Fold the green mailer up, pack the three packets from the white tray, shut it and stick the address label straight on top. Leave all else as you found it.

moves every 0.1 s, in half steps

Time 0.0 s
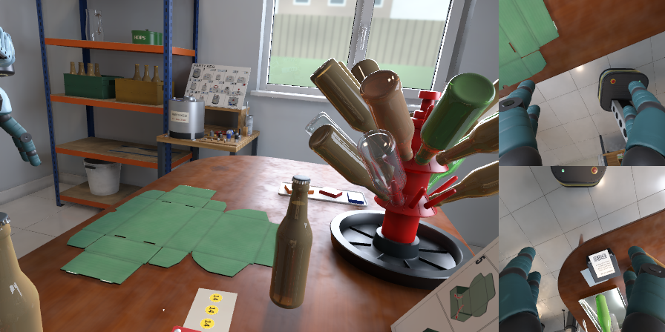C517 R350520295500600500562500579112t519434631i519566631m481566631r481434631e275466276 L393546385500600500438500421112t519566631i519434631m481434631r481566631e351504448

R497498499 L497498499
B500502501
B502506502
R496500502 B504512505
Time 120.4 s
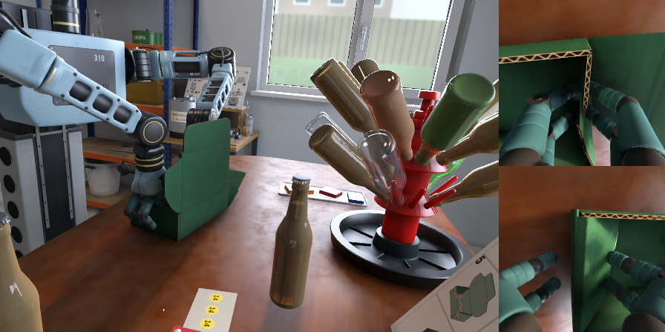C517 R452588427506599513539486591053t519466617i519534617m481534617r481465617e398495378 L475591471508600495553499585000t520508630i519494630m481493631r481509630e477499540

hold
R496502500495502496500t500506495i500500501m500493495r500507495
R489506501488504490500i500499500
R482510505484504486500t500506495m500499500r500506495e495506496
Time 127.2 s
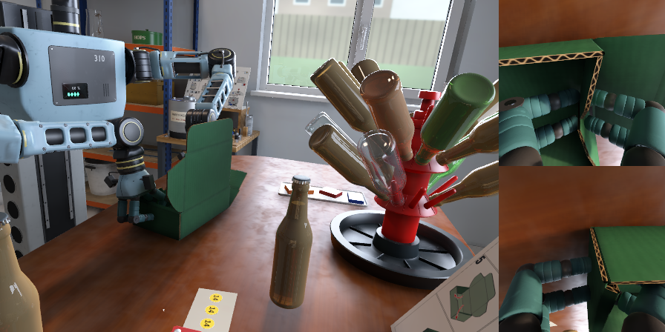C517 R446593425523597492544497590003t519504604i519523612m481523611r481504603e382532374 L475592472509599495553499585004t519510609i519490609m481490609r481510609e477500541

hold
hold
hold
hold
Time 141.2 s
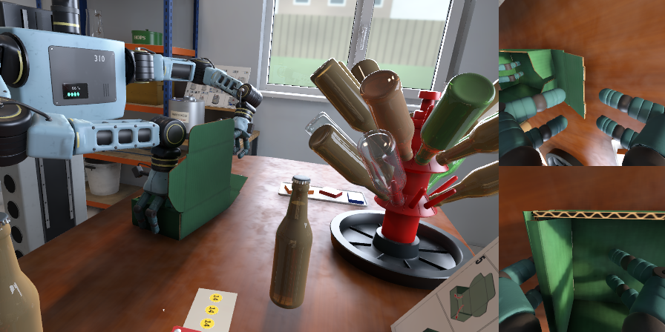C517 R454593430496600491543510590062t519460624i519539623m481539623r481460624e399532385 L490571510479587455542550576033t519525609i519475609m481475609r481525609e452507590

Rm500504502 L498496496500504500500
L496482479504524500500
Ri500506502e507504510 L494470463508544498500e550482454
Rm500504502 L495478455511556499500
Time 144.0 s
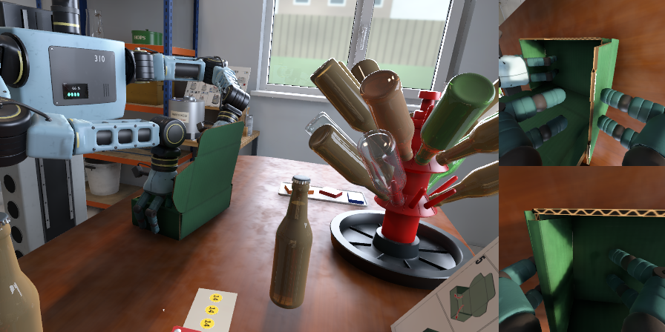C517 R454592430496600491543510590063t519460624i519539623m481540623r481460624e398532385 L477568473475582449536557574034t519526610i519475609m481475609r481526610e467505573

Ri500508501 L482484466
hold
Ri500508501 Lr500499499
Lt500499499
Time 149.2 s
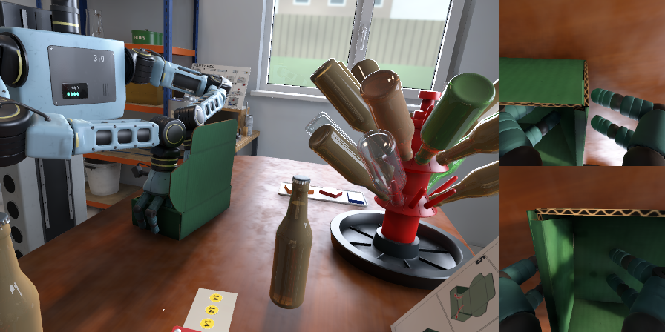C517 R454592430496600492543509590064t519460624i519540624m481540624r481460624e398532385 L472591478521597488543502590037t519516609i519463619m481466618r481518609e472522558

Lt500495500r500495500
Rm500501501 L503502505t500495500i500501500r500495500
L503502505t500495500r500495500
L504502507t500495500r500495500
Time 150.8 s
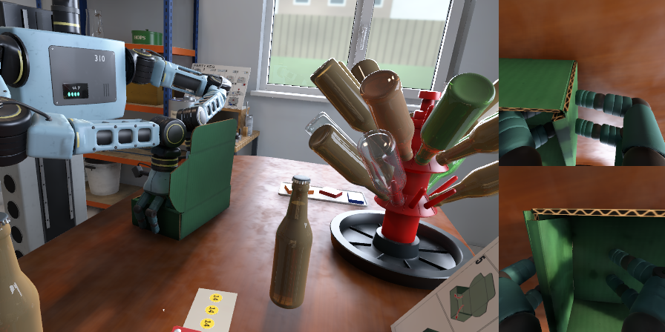C517 R454592430496600491543510590062t519460624i519539623m481539623r481460624e399532385 L473591480521597487544502590002t519498606i519479613m481479612r481497604e471522560

L497502495t500489492i500522476m500521481r500484487
R495492491502502499500i500509501 L495506491
R490454480512502494500m500503501 L495508491
R489414479518502491500i500508501 L495508494
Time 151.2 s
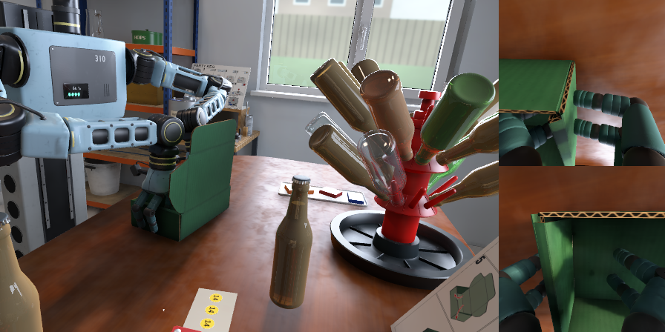C517 R453589429498600495543506590069t519460624i519546624m481541624r481460624e397532383 L473592479521597487544503590002t519497605i519478613m481478612r481496603e471522560

R489382483i500498500m500500499 L495508498
R492394493507500496500i500494499 L496508500
R495430498
Rm500499500 Lt500491494i500524476r500486489
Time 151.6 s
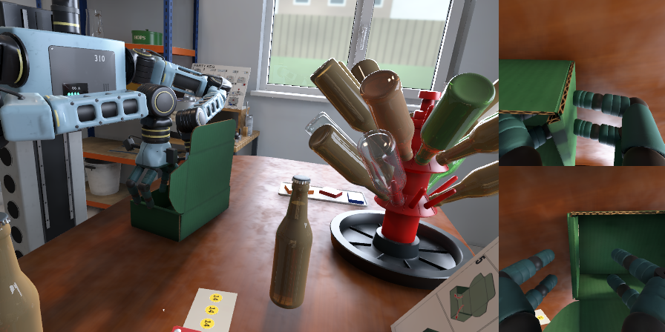C517 R452574427500600500544500590065t519460624i519542624m481541623r481460624e394526378 L473592479521597487543503590002t519496604i519478612m481478612r481496603e471522560

Ri500498500
hold
Ri500499500
hold
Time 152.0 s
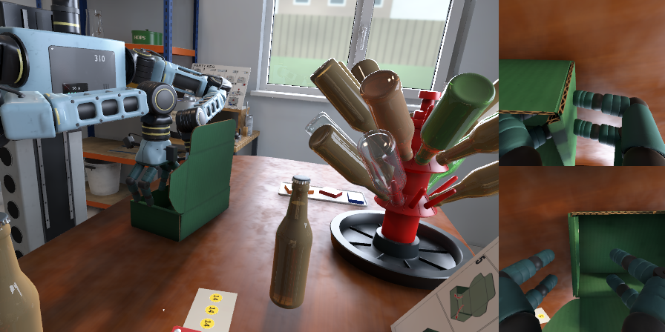C517 R452574427500600500544500590064t519460624i519540624m481540624r481460624e394526378 L473592479521597487543503590002t519496605i519478612m481478612r481496603e471522560

hold
Li500524475m500522483
R497498499
hold
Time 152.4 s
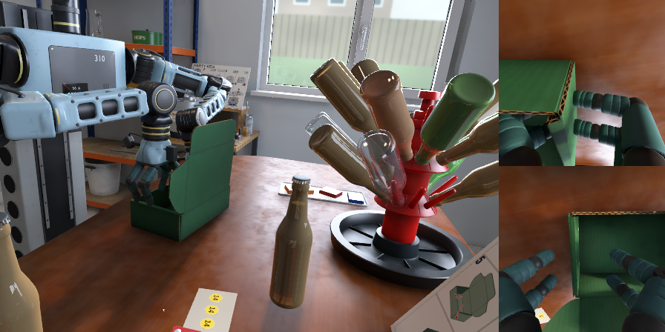C517 R452573427500600500544500590064t519460624i519540623m481540624r481460624e394526378 L473592479521597487543503590002t519496604i519478612m481477612r481496603e471522560

hold
hold
R517496520517502489500t500505495i500493493m500493493r500507493
R535490541532502479500t500506493
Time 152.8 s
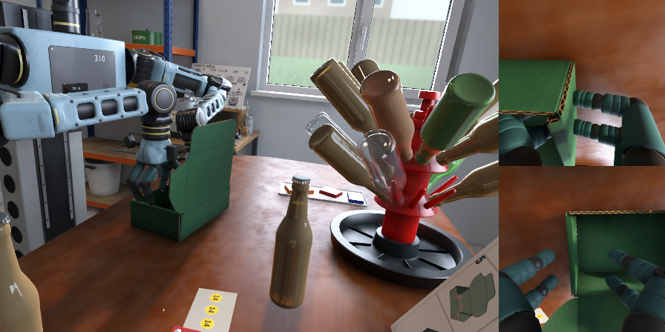C517 R453573429503600504544496590058t519463621i519537621m481537621r481463621e394526378 L473592479521597487543503590002t519496604i519478612m481477612r481496603e471522560

R549486556543504471500t500506493i500493493m500494493r500506493
R554486560546504467500t500506494i500494494m500494494r500506494e483522498
R555486562548504466500t500506495i500494495m500494495r500506495
R556486564550504465500t500505495i500495495m500495495r500505495 Lt500492495i500524474m500522484r500486488
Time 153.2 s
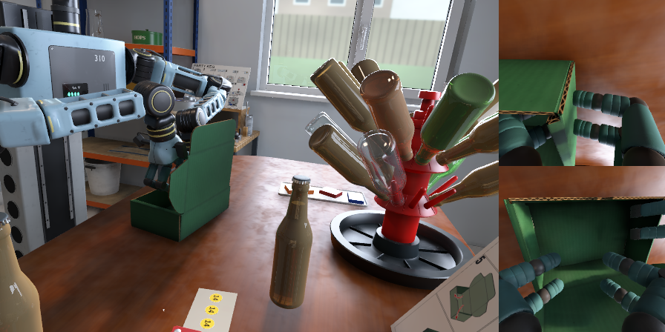C517 R462571439520594528542466584043t519471613i519529614m481529614r481470614e392529378 L473592479521597487543503590002t519496604i519478612m481477612r481496603e471522560

R556486564551504464500t500504496i500496496m500496496r500504496
R557486563550506465500r500503497
R556488564548504466500t500503498i500497498m500497498r500503498
R555492566542504469500t500503499i500497498m500497498r500503498
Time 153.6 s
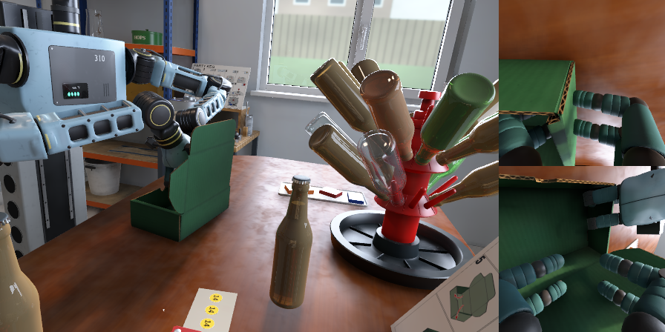C517 R472568450536578550535438570035t519475610i519526610m481526611r481474611e389536380 L473592479521597487543503590002t519496604i519478612m481477612r481496603e471522560

R552498570533504476500t500504498i500497498m500497498r500503498
R551506573520504483500t500504499i500497499m500497499r500503499
R548512574512502489500t500505499i500495499m500496499r500504499 Lm500522485
R544514572t500505500i500495500m500495500r500505500
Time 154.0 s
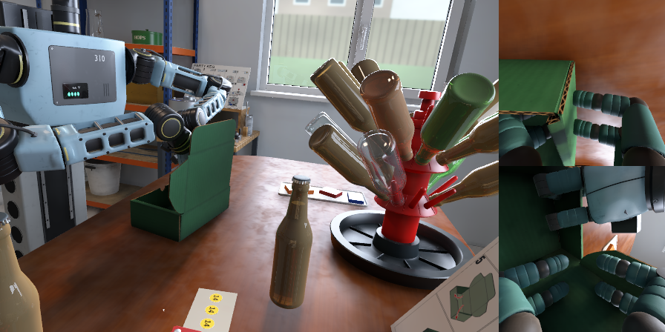C517 R481569462544568559530428562026t519480609i519522609m481522609r481478609e393541386 L473592479521597487543503590002t519496604i519478612m481477612r481496603e471522560

R539514566t500505500i500495500m500495500r500505500
R531512556t500505500i500495500m500495500r500505500
R519508537t500505500i500495500m500495500r500505500
R510506520t500505500i500495500m500495500r500505500 Li500524473m500521486
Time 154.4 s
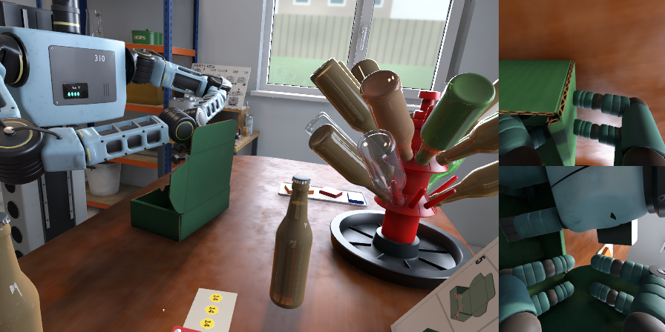C517 R486571470544567559530427561014t519486609i519516609m481516608r481483609e399543393 L473592479521597487543503590002t519496604i519478612m481477612r481496603e471522560

R504502507t500505500i500495500m500496500r500505500
Rt500505500i500495500m500496501r500505500
Rt500505500i500495500m500496501r500505500
Rt500505500i500495500m500496501r500505500
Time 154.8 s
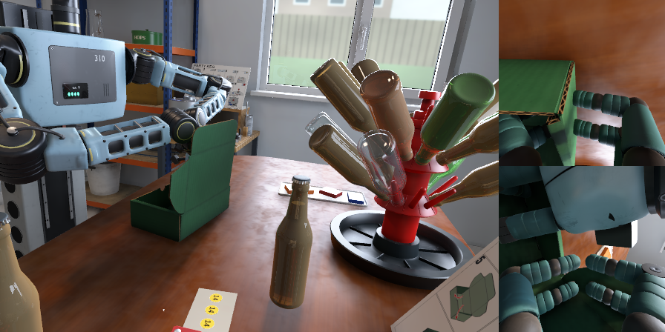C517 R486571470545567559530427561003t519492609i519511609m481511609r481489609e400543394 L473592479522597487543503590002t519496604i519478611m481477612r481496603e471522560

Rt500505500i500495500m500495500r500505500
R498506501i500495500m500495500r500505500
R499514503500502500500i500495500m500495500r500505500
R499524503500504500500i500498499m500499499r500501499
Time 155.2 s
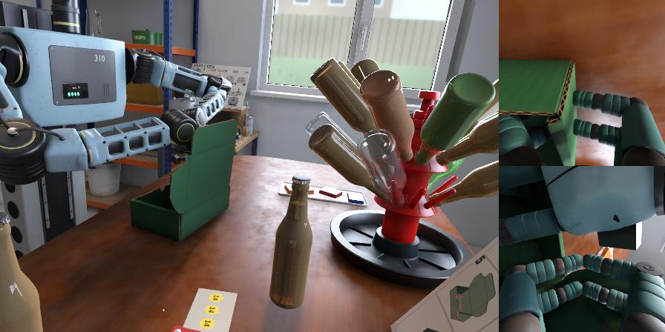C517 R486572471545567559530427561000t519495610i519507610m481507610r481494610e400543394 L473592479522597487543503590002t519496604i519478611m481477612r481496603e471522560

R501528502500506500500t500502498i500497497m500498498r500502498
R501528502t500503498i500497497m500498498r500502498
R501526502
R500526500 Lt500492496i500524472m500521487r500486487
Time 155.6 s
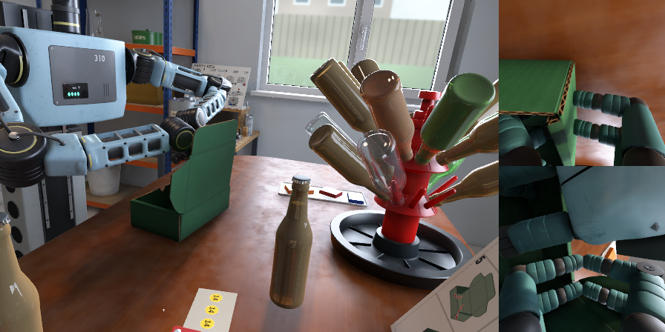C517 R487577471546567558531427560000t519495609i519507609m481507609r481494609e399545395 L473592479522597487543503590002t519496604i519478611m481477612r481496603e471522560

R498526501t500502499e501502502
R497522499t500501499i500498498e503500501
Rt500505496i500489491m500490492r500510492e503500501
Rt500509492i500481482m500483484r500517484
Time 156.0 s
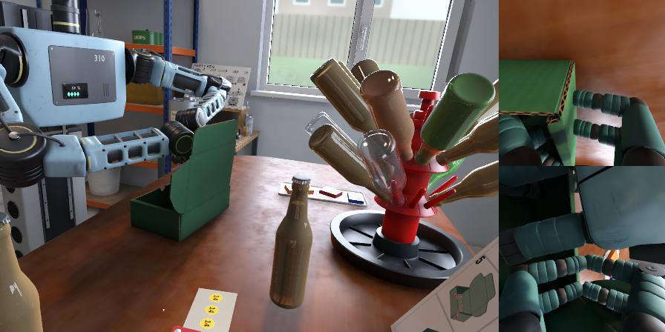C517 R487579471546567558531427560000t519499605i519508609m481506608r481495608e399545395 L473592479522597487543503590002t519496605i519478611m481477612r481496603e471522560

R498510501t500511490i500477477m500480479r500520479
Rt500510492i500478479
Rm500481481r500518481
Rt500509493i500480481m500483483r500517483 Lt500493497i500523474m500519490r500487488
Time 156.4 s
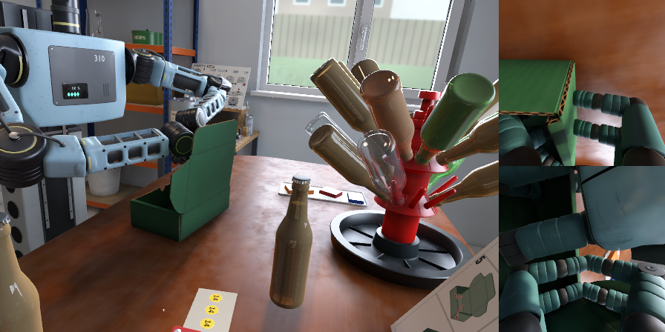C517 R487579471546567558531427560000t519499605i519508608m481505607r481496607e399545395 L473592479522597487543503590002t519496605i519478611m481477612r481496603e471522560

R498512501t500507495i500482485m500486487r500514487 Lt500496499i500520479m500514494r500489492
R498518501t500505498i500486490m500489491r500510491 Lt500498502i500515485m500509496r500492496
R498524501t500503500i500488493m500492494r500508494 Lt500500503i500512489m500507497r500495498
R498528501t500502500i500490494m500493495r500506495 L497508499i500510492m500505497r500496499
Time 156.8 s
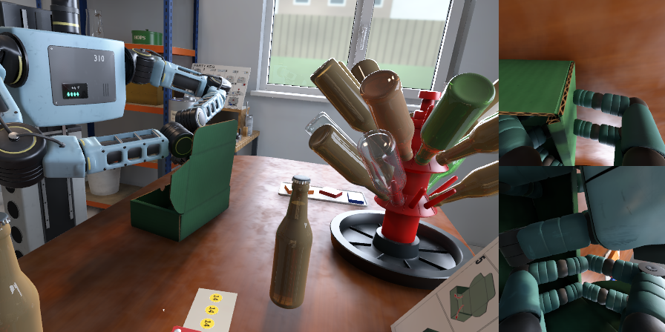C517 R487580471546567558531426560000t519500604i519509609m481506608r481495608e399545395 L473592479522597487543503590004t519497607i519477610m481476612r481496603e471522560

Rt500501502i500491495m500494496r500505496 Lt500500502i500508494m500504497r500497500
Rt500500502i500491495m500495496r500505496 L497508499503502501500i500507495m500504497r500498501
Rt500499503i500491496m500496497r500504497 Li500506496m500503497
R499522503i500491496r500503498 Lt500500499i500505497m500503498r500499502
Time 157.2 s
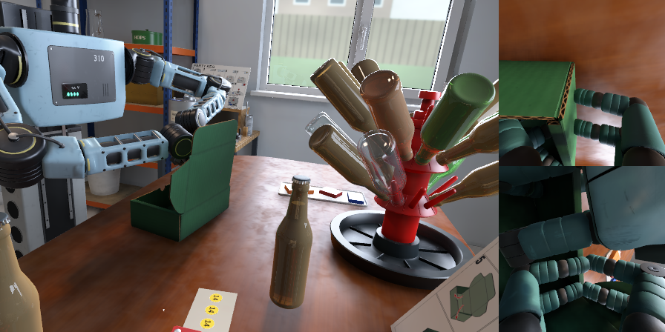C517 R487580470546567558531426560000t519500604i519510609m481506608r481495608e398545395 L473593479521597487543502590005t519498609i519477610m481476611r481497603e471523559

L498504501i500504497m500502498
Ri500492497m500496498
Rt500498504
hold
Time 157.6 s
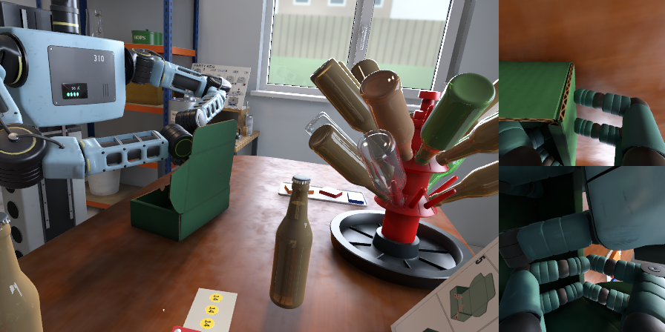C517 R487581470546567558532426560000t518501604i519510609m481507608r481495608e398546395 L473593479521597488543502590006t519498608i519476610m481476611r481497605e471523559

hold
R495486494t500495507i500494501m500499502r500500503 L497500499i500502499m500501500r500499500
R487458484t500481519i500508513m500512514r500486515 L497496499i500500501m500500501r500500499
R472442463t500463525i500526520m500530521r500468521 L498494501t500502500i500498500m500499501r500502500
